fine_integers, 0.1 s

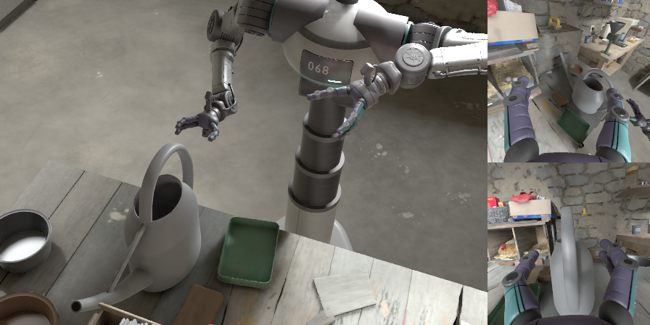R 249 -252 964, 96 -1 29, -1 -100 0, 69, tips 0 -41 96, 8 40 97, -8 40 97. L 348 54 1208, 69 -66 -29, -69 -73 3, 83, tips 0 50 96, 8 -49 97, -8 -49 97. Camera 1105 168 1889, -64 -22 -73, -35 94 2
24899,-25156,96408,18638,-49,25210,6918,0,-4081,9614,760,3967,9668,-760,3967,9668,34751,5371,120751,20638,-7965,15124,8320,0,5004,9598,760,-4936,9670,-760,-4936,9670

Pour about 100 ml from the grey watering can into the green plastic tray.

26207,-25151,96095,18401,-77,25399,5888,0,-3531,9613,760,3491,9668,-760,3491,9668,34756,5356,120776,20640,-7969,15123,8320,0,5004,9598,760,-4936,9669,-760,-4936,9669
